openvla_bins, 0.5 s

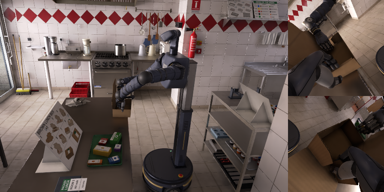R -230 83 1991, -20 91 36, 25 40 -88, 0, tips 20 41 124, 20 54 127, 4 48 122, -11 47 119, -27 48 109. L -184 113 1744, -4 87 49, 5 49 -87, 26, tips 15 -26 124, 21 -66 125, 4 -68 125, -13 -68 121, -27 -70 110. Base. Camera 1740, 3 -92 -38

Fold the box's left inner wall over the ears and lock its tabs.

128 128 128 128 128 128 0 128 128 128 128 128 128 128 128 128 128 128 128 128 128 128 128 99 146 121 104 117 95 128 132 128 128 128 127 128 126 129 128 124 128 128 124 128 128 128 128
